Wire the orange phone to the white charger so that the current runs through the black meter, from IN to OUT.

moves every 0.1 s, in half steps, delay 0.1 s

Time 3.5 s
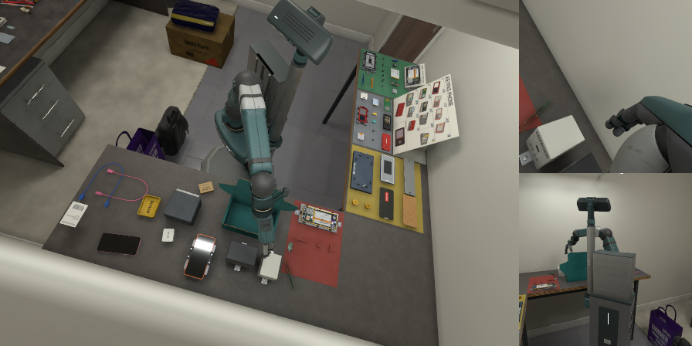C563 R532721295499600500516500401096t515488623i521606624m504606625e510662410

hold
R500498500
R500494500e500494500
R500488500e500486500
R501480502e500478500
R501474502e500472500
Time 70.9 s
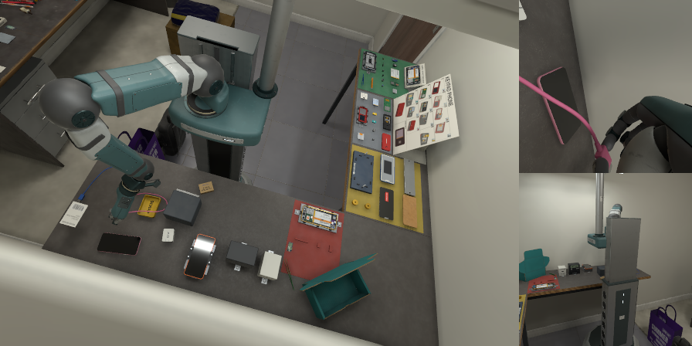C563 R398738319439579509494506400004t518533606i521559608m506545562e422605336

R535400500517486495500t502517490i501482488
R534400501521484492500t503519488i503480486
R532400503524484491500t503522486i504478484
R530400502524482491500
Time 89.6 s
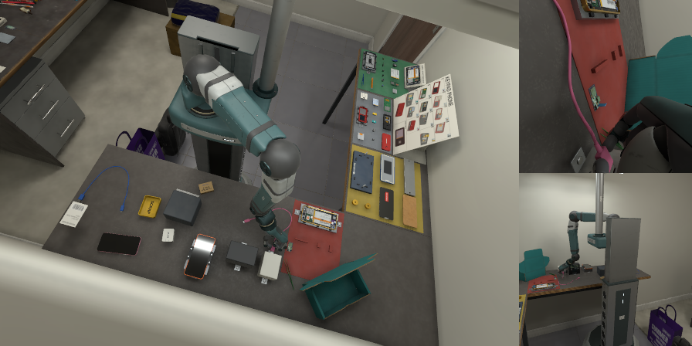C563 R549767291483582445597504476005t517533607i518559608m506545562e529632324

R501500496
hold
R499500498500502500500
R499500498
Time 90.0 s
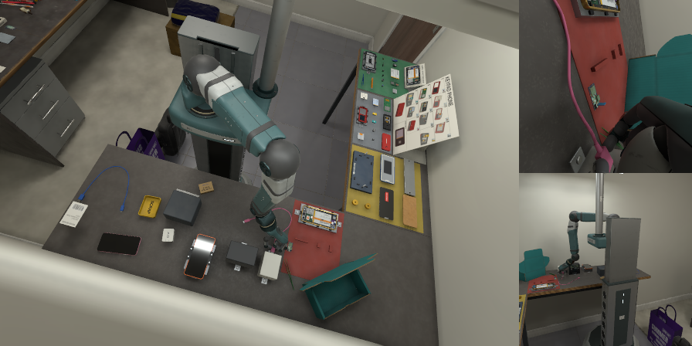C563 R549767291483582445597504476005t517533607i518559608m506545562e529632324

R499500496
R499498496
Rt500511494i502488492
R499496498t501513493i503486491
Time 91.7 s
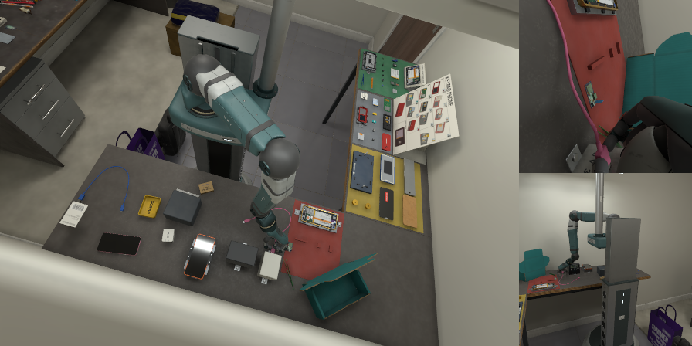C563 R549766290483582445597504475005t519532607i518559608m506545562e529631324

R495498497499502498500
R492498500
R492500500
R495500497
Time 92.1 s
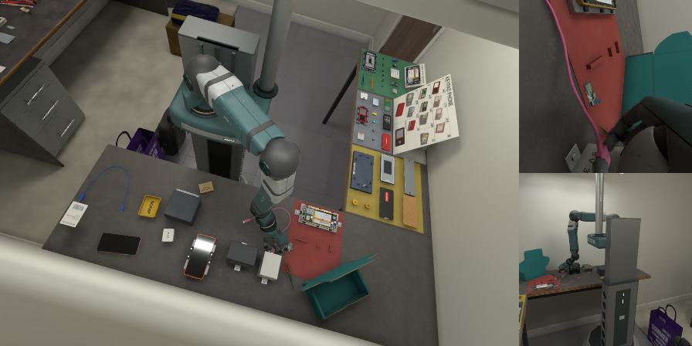C563 R549766290483582445597503475004t518533607i519559607m506545562e528631323

R498500494
R502500491
R500500492
R496500493
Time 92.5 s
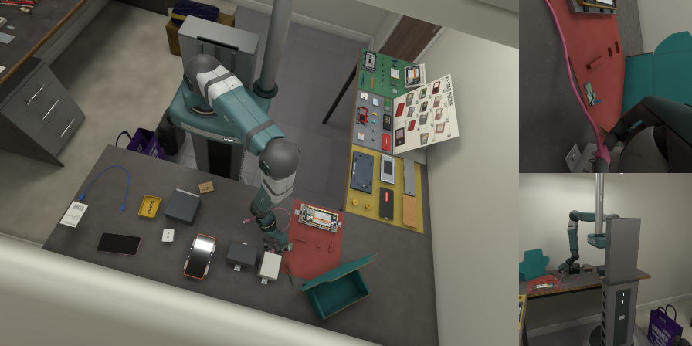C563 R549766289483582445597503475004t519533607i519559607m506545562e528631323

hold
hold
R493502498
R491502498
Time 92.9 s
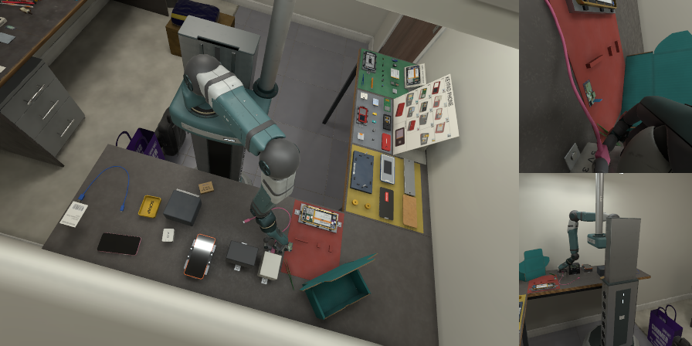C563 R549766289483582445597503475004t519533607i519559607m506545562e528631323

hold
hold
R498502494
R506502490500500500500
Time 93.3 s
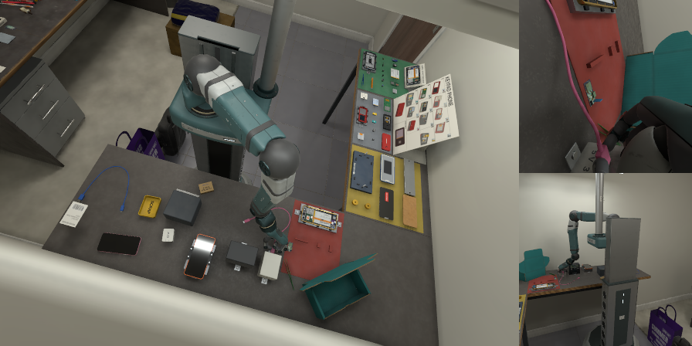C563 R549766289483582445597503475004t518533607i519559607m506545562e528631323

hold
R502500491
R497500497
R490500501500502500500
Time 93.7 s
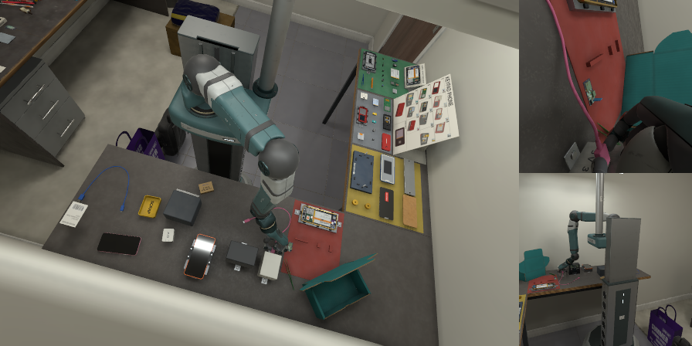C563 R549766288483582445597504475004t520533607i519559607m506545562e528631323

hold
hold
R499502496
R506502492
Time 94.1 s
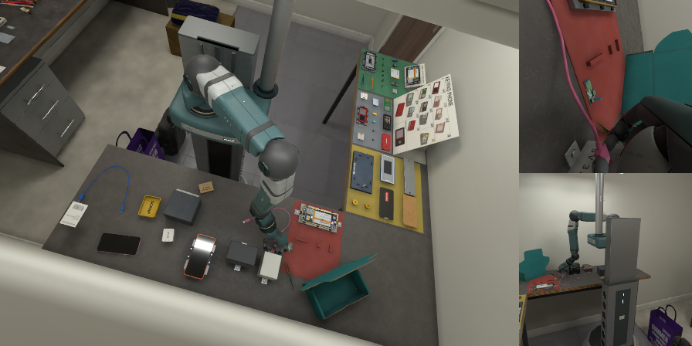C563 R549766289482582445597503474004t519533607i519560607m506545562e528631323

R506500492500500500500
hold
R501500496
R497500497t499522486i505479485
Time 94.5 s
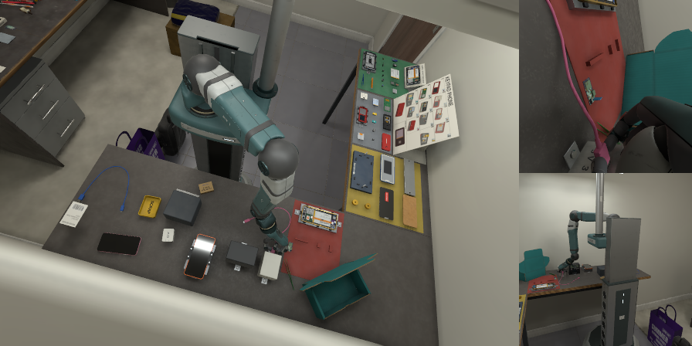C563 R549766288482582445597504475004t520533607i518559607m506545562e528631323

hold
R498500499
hold
hold
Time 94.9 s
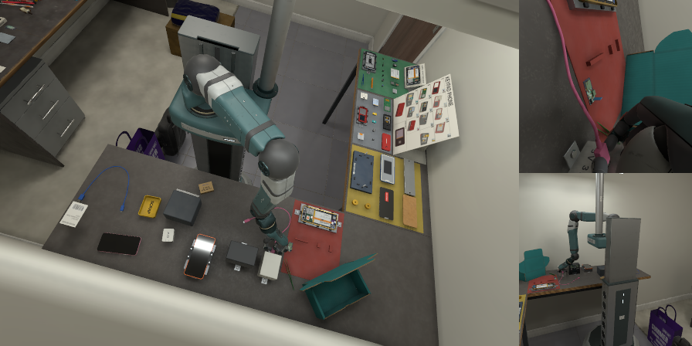C563 R549766288482582445597504475004t520533607i518559607m506545562e528631323

hold
Rt499517491i504483490
Rt499506497i501494497
Rt500499500i500501500
Rt500496501i499503500
Ri500503500
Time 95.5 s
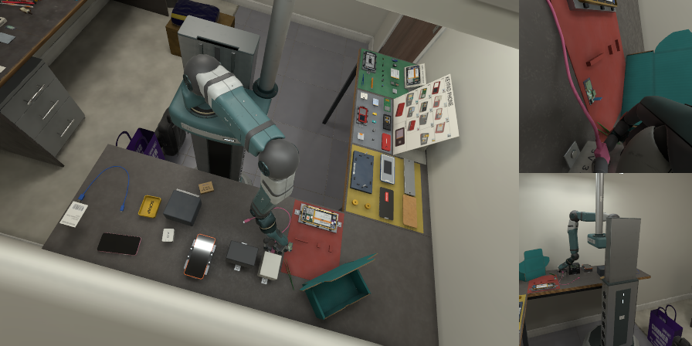C563 R549766288482582445597504474005t520533607i518560608m506545562e528631323

Rt500497500
R501500502t500500499i500502500m500500501
R504502513500498500500t499501499m500499505
R505504524500496500500t498506499i500495500m500498512
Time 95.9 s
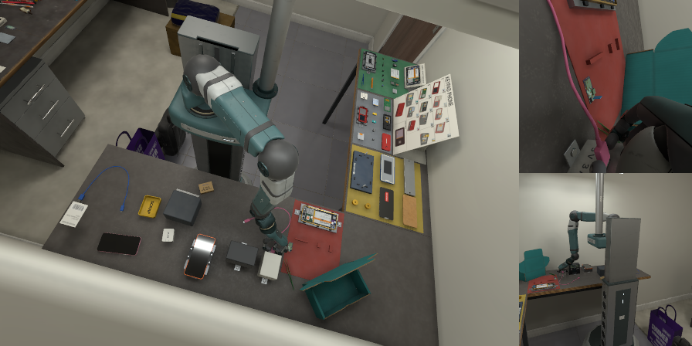C563 R549766288482582445597504474010t519530607i518563608m506545563e528632323

R504504522i500495500
R502502514500498500500
Rt500502498i501497498
R501500504t501510494i502489493m500500498
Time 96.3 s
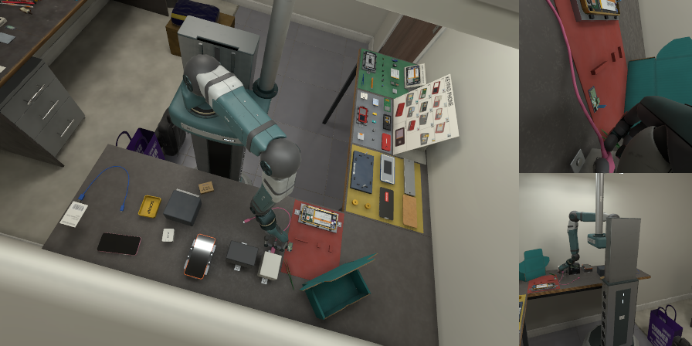C563 R549767292484582445597504477003t517533607i518561608m506543574e530632324

R501500502t502514491i503485490m500500497
R500500500t502515492m500500497
Rt502517490i503483490m500500497
Rt502518489i501483489m500500497
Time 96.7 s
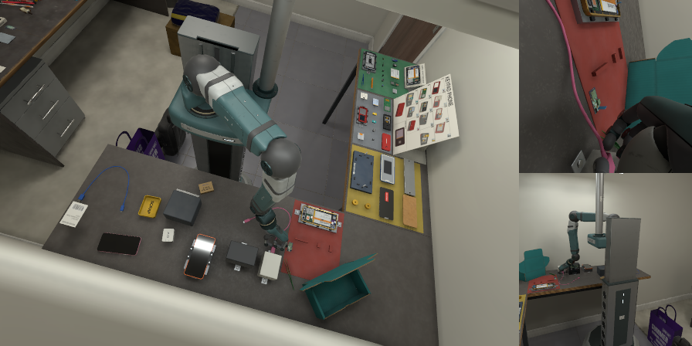C563 R550767292484582445597504477003t518533606i521559608m506543572e530632324

R500496500t502518489i501486492m500500497
R501494498t502520488m500500497
R501492498t501520487i502489495m500500497
R501492498t501521486i502487494m500500497
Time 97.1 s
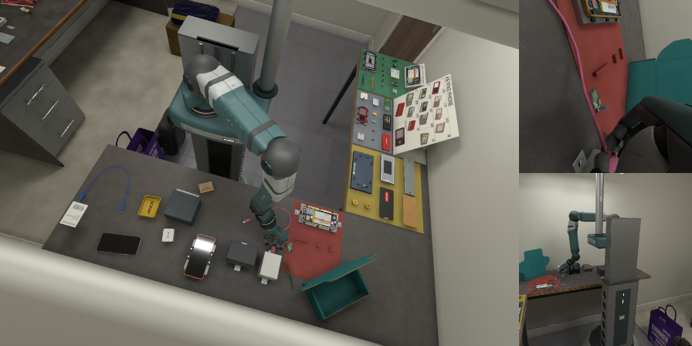C563 R549767293484582445597504477000t520538606i520550602m507543568e530632324

R500494494t500520486m500500497
R500498492500502500500i503486493
R499498488t501521484m500501498
R500500485i503485492
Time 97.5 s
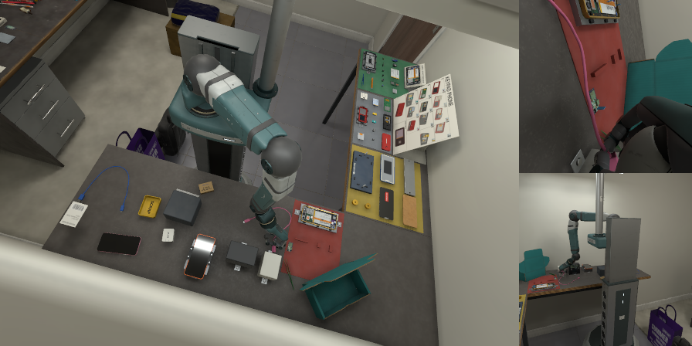C563 R549766293483582445597504477000t520540606i520549603m507543565e530631324

R501500483t501522484
R501500481499502498500m500501499
R500500477
R501500475499504498500
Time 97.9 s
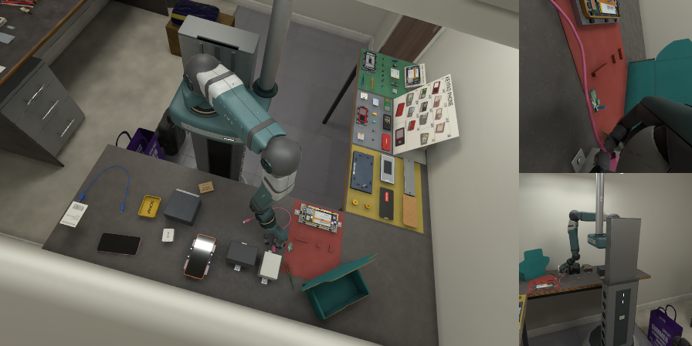C563 R548766293483582445597504476000t520540606i520549604m507545563e529631324

R504500472i503485491
R506502469
hold
R506502469
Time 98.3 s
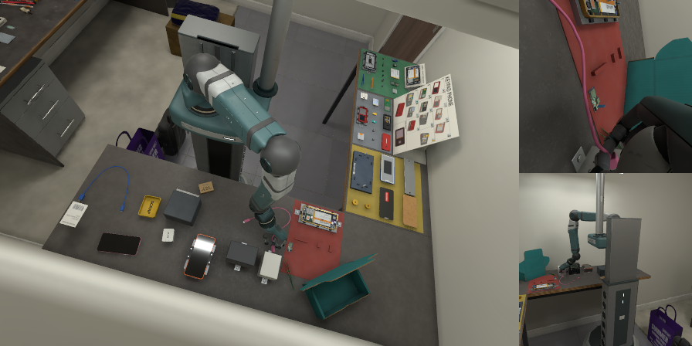C563 R548765293483582445597504476000t520539606i520549604m507545563e529631324

hold
hold
hold
R507504475t502522485
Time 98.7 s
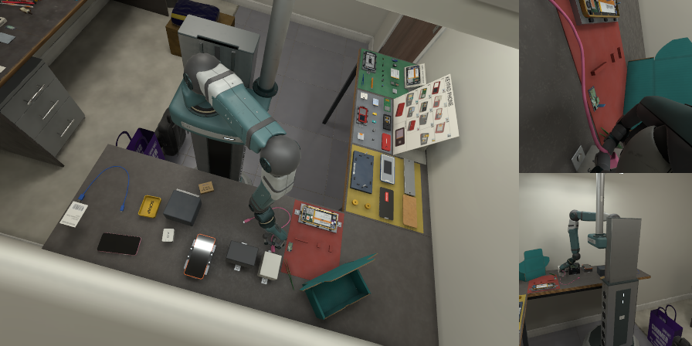C563 R548765293483582445597504476000t520539606i520549603m507545563e529631324

R507504479499502498500
R506504484
R506504490500500500500
R507504494
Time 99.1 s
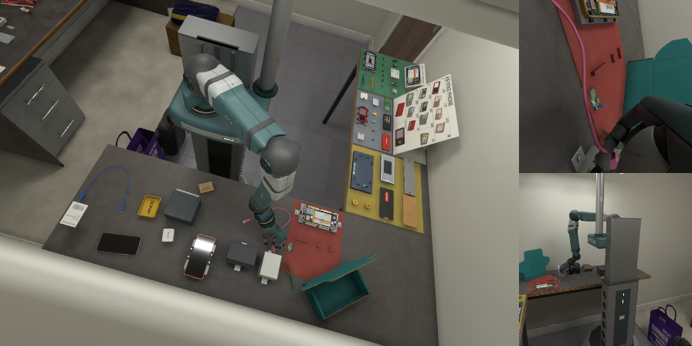C563 R548765293483582445597504476000t520539606i520549604m507545563e529631324

R504506501502500499500i503485490
R504506507502498499500t502523484
R504508513t502523484i504483488
R505512526500496500500t502519487i503485490
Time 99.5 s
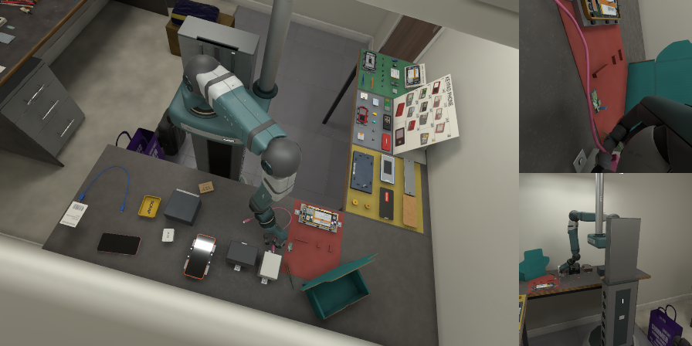C563 R549766294484582445597504477000t519541606i520549605m507545563e530632324

R505516532500494500500t501515491i502488493m500501498
R505518534500494500500t501512493i502491495
R506518529500494500500t500511494i501492496m500500499
R504514522m500499501
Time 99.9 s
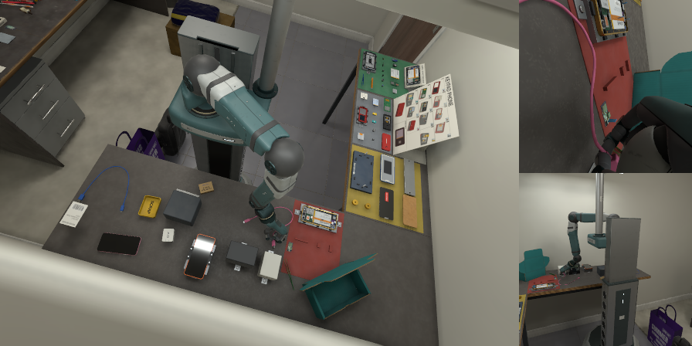C563 R550769300486582444598504481000t519541607i520549606m507546561e533635327

R502510514500498500500t501512493
R502504508i501491495
hold
R501500502500500500500
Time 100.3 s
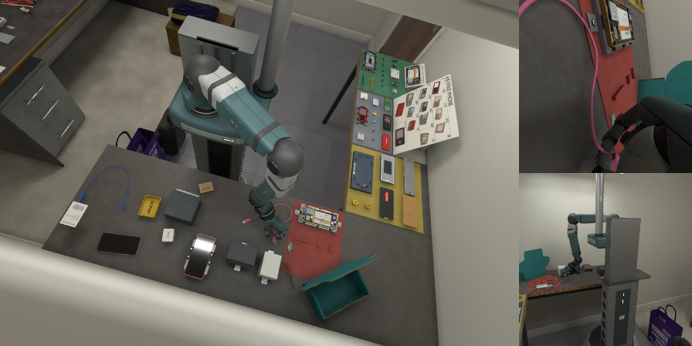C563 R551772304487582444599504483000t519541607i520550607m507545562e534637328

R500500500
R500500500
R499504504498498499500
R501508510495498497500
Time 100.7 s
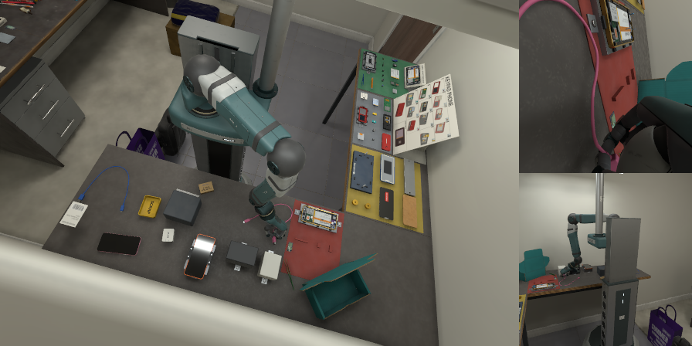C563 R551772304488582444599503483000t518540607i520550607m507545562e535638328

R502514514493496496500
R502516516493494496500
R501514512495496497500
R500510506498498499500
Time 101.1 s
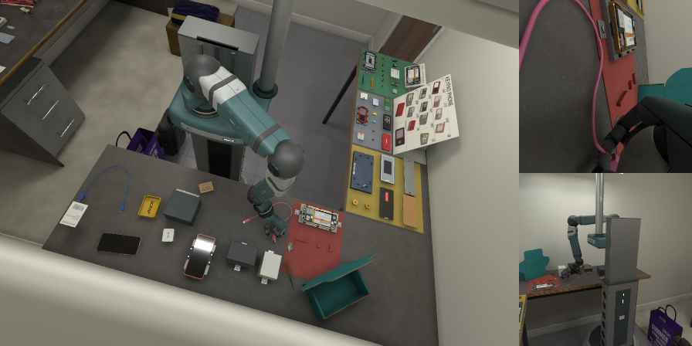C563 R551774306491580440599501486000t518540607i520550607m507545562e536642329

Rt500506495i500498497m500499503
Rt499496499i498509500m500498507
Rt499487501i498517501m500499507
Rt499485501i498517502
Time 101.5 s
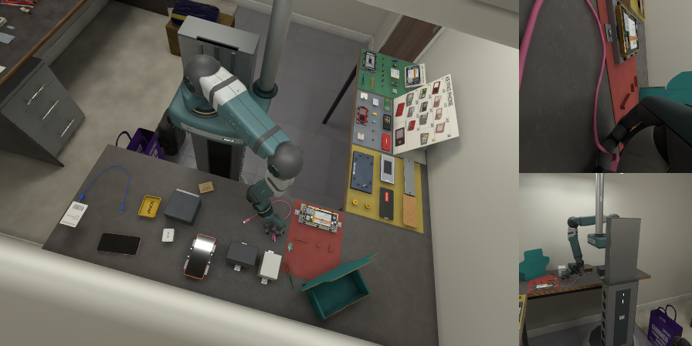C563 R551776307492579439599500487000t518541606i519551606m507544565e536644330

Rt499485500i498513501m500500502
Rt499490499i499504500m500500505
Rt500493499
R500498500t500494500i500501500
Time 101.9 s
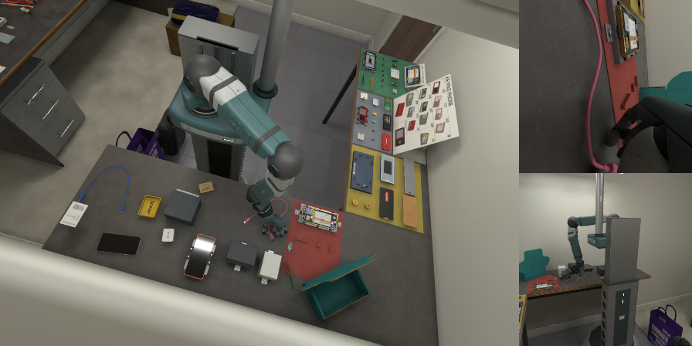C563 R551776307492579439599500487017t517524606i517569608m507543570e536644330

R500492500t500497500
R499484498t500502500i500501500
R499472490t500506499i501494498m500500499
R497462482500502500500t500514497i502487495m500500497
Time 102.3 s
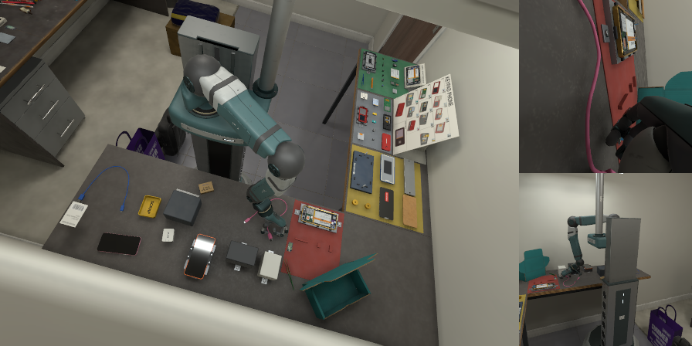C563 R551774307492579439599500487022t517519606i517569608m507543574e536643329

R496464480500504500500t502521493i504480490
R497474482t500500501i499505502m500500501
R499486490500502500500t500493503
Rt499487504m499500503
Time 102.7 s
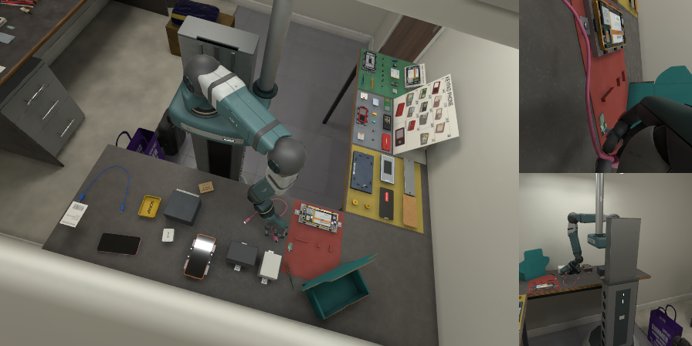C563 R551767303491579439599500485000t518535603i520554601m507544571e534635328

Rt499491502
hold
hold
hold
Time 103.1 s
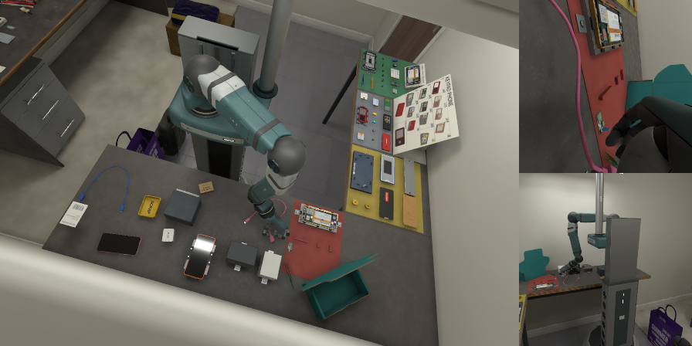C563 R551766303490579439599500484019t517522607i517569608m506544574e534635328

Rt500501500
Rt500502499
hold
Rt500503499
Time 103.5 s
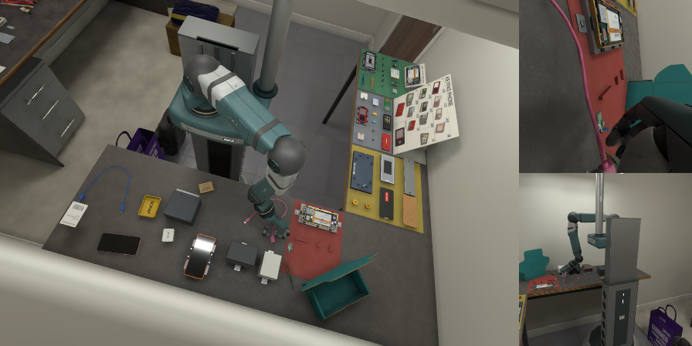C563 R551766303490579439599500484019t517522607i517569608m506544574e534635328

hold
Rt500499500i500503500
R503510495506504498500
R506524492512508497500
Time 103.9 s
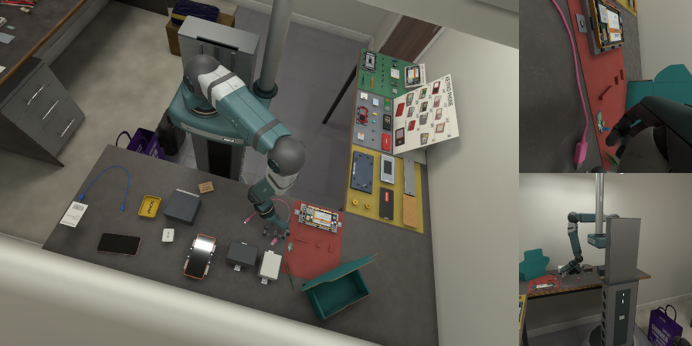C563 R551767303490579440599500484018t517524606i517570608m506544574e534635328

R508534492513510496500
R506540492512510499500t500499500
R505534495508506500500
R502522499
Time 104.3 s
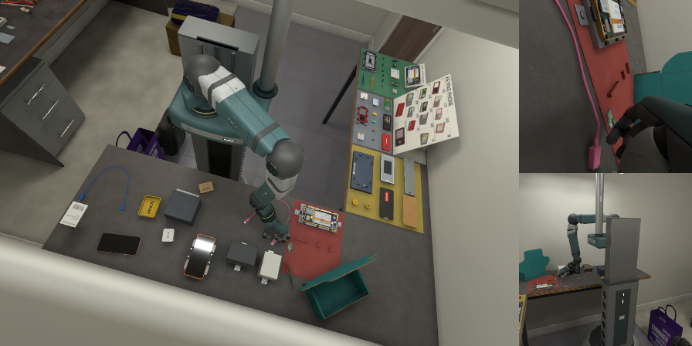C563 R552774301488585448597500477020t517522606i517572608m506544574e534640327

R501510502
hold
hold
Rt500505500i500496500
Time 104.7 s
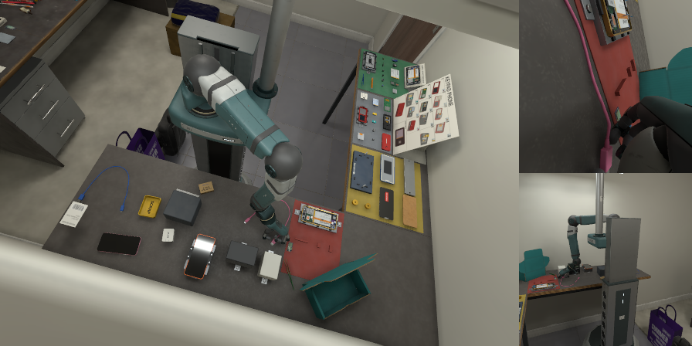C563 R552776301488585449597500477021t517522606i517572607m506544574e534641327

Ri500495500
hold
Ri501495500
Ri501495500
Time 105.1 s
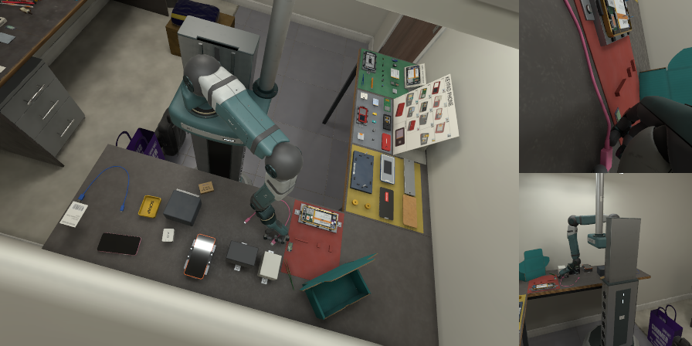C563 R553776301488585449597500477014t517526606i517568607m506544574e534641327

Rt501502500
Rt501502500i501496501
Rt501503500i500496501
Rt500503500i500495501
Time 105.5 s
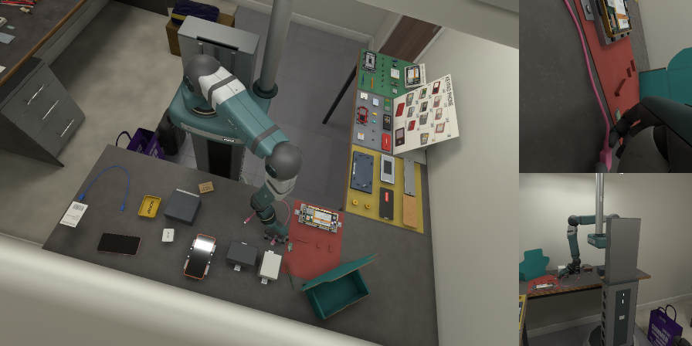C563 R553776301488585448597500477009t518529606i518563608m506543574e534641327

Rt500503500i500495500
Rt500503500i501495500
Rt500499500i500499500
Rt501506496i502493496m500500499
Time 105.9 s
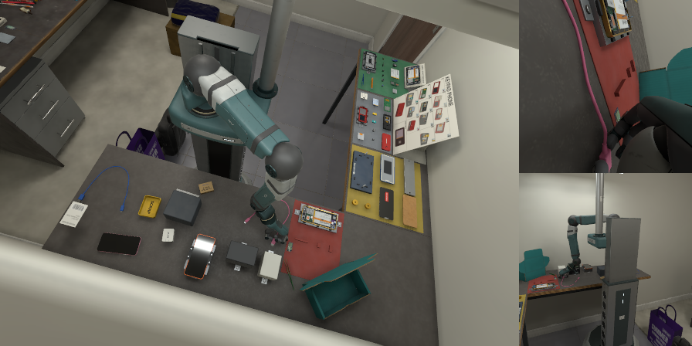C563 R553776301488585448597500477006t517531607i518560608m506543574e534641327

Rt502515492i503486491m501500497
Rt503522488i504480487
Rt503519490i503483490m500500497
Rt503521488i503481489m500500497
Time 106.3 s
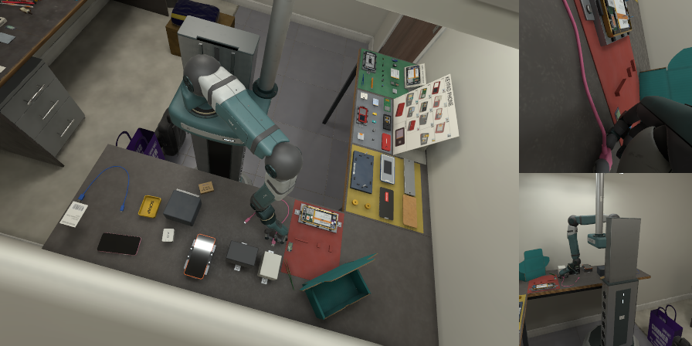C563 R552776301488585449597500477004t517532606i519559607m507543571e534641327

R498496501i504481488m500500497
R500492500m500500497
R500486500t503520487i504482488m500500497
R500480500t502516490i503486491m500500497
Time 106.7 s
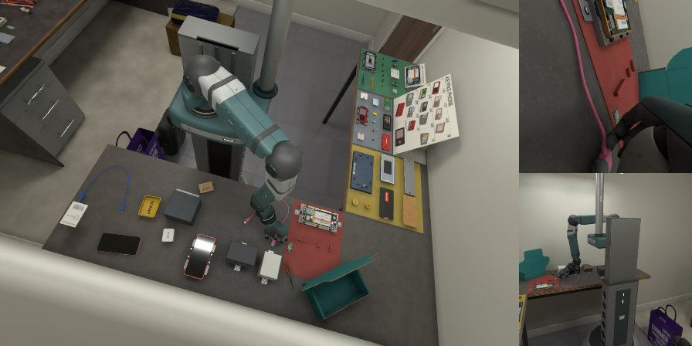C563 R552775301488585449597500477004t518532607i518559607m506544567e534640327

R496468495t501512493i502489494m500500497
R495454491t501508494i502492495m500500497
R494442485501502502500m500500497
R490440480501504504500m500501498
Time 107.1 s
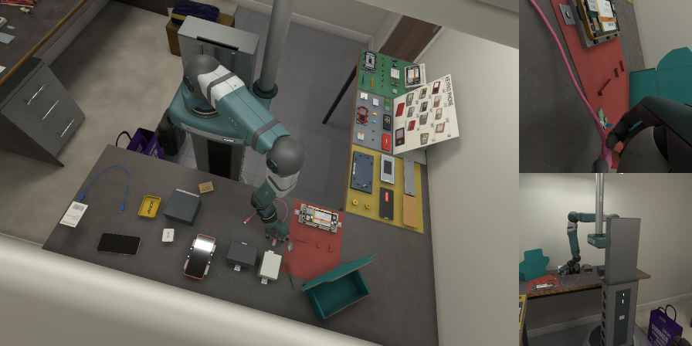C563 R552765299487585449597501476004t518533606i519559607m506544564e533630327

R489448476501504504500
R490460474501504502500
R493476477501504502500
R494490485
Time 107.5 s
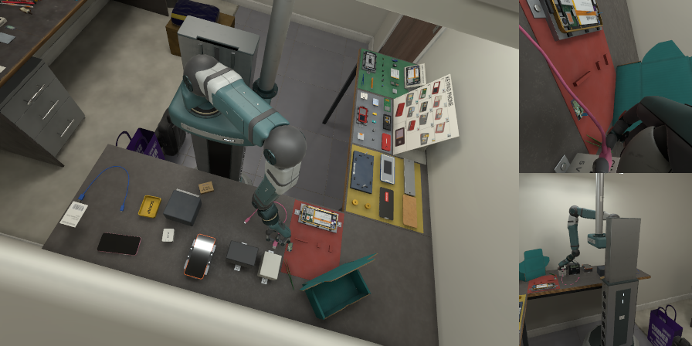C563 R550757295484585449596503474004t518533606i519560607m506544563e530622326

R495496491500502500500
hold
hold
hold
R500508500496498501500
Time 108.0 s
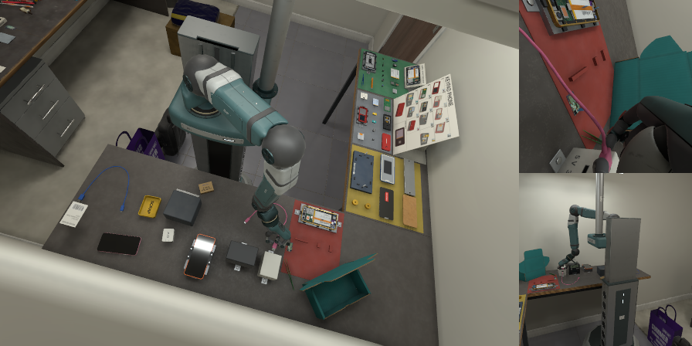C563 R549756293483585450596503473004t518533606i519560607m506544563e529620326

R500518500492494502500
R500528500487490504500
R498536501485488504500
R498536501485488504500
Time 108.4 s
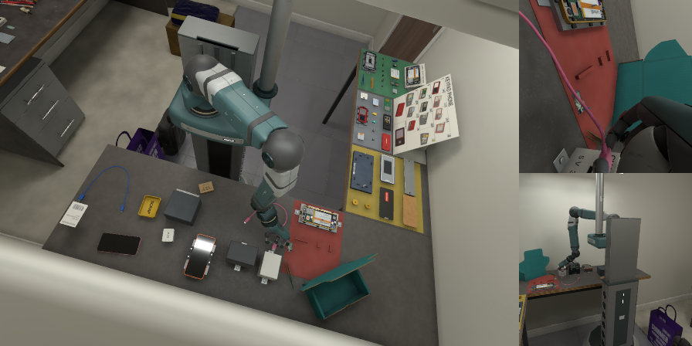C563 R549761293484581443597503478004t518533606i519560607m506544563e530628325

R498528499488492503500
R499516498494496502500
R499508498
hold
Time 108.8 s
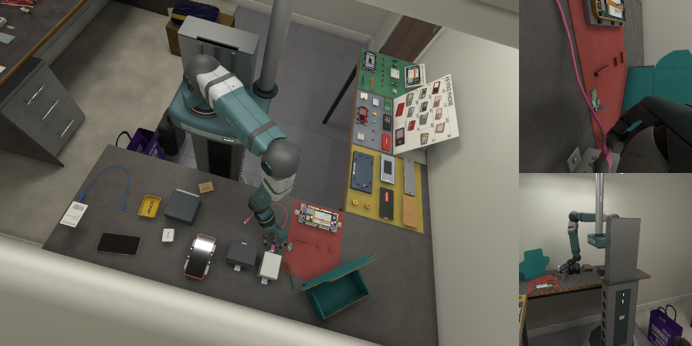C563 R549765293486577437598504482004t518533606i519560607m506544563e530633324

hold
hold
R501498498
R501498496
R501500496
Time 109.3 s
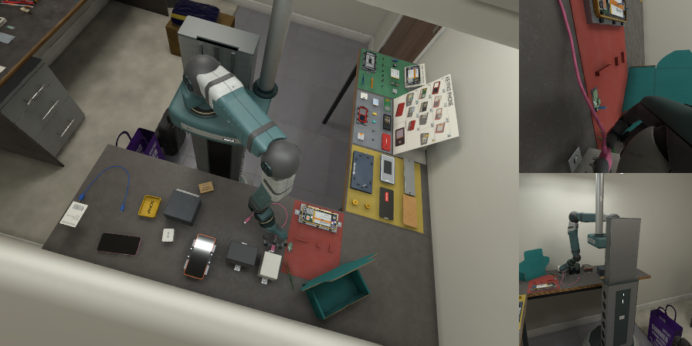C563 R549766292486576437598504483004t518533606i519560607m506544563e530634324

R501502496
R501502496
R501500496499500498500
hold
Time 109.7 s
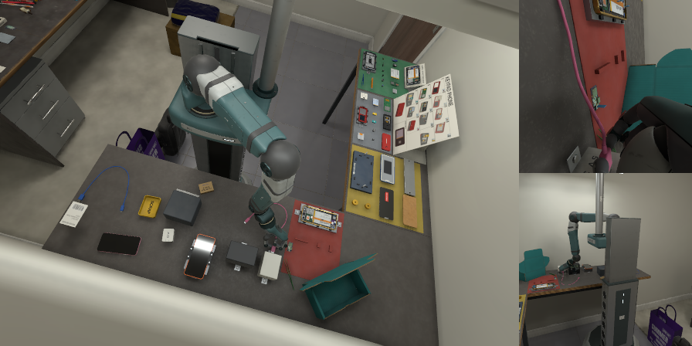C563 R550766291486576437598504482004t518533606i519560607m506544563e530634324

R499500498500500500500
hold
R497498497
hold
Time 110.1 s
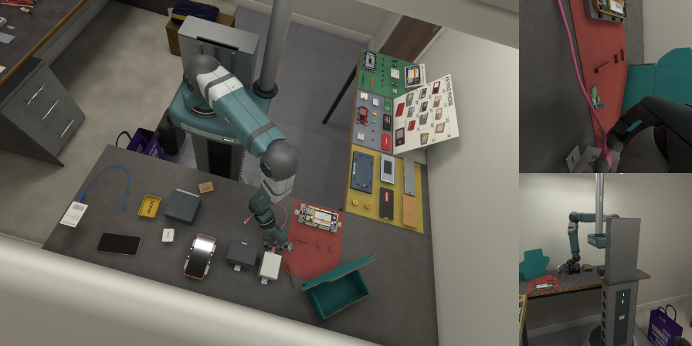C563 R549766291486576437598504482004t519533606i519560607m506544563e530634324

R499500496
hold
Rt500509495i501490496
Rt500511493i501488494
